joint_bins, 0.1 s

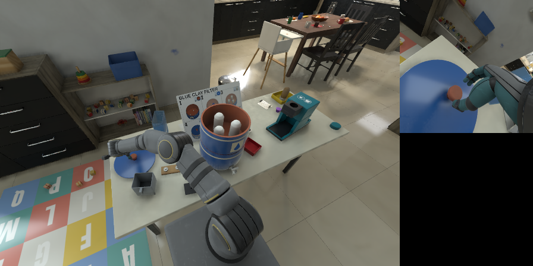R joints -12 69 37 63 -85 51 90, 608 257 73, 0 0 -100, 97 -25 0, 47, tips 13 10 104, 18 69 105, 3 70 105. Torso joints 539. Base. Head -25 48. Camera 11 126 779, 61 -28 -74, -42 -91 0

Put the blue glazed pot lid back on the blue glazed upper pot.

127 132 126 126 127 126 130 153 128 128 128 128 128 128 128 128 128 128 128 128 128 128 128
